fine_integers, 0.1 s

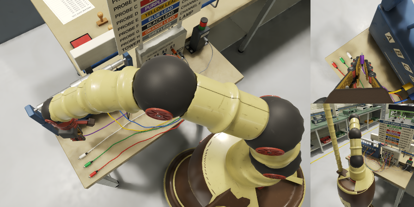R 513 453 109, 3 5 -100, 85 -52 0, 12. Camera 146 345 986, 32 -25 -92, -58 -81 2
51273,45289,10889,-27103,-15191,-807,1196

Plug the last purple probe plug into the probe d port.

51183,44062,12495,-28253,-13037,-826,30
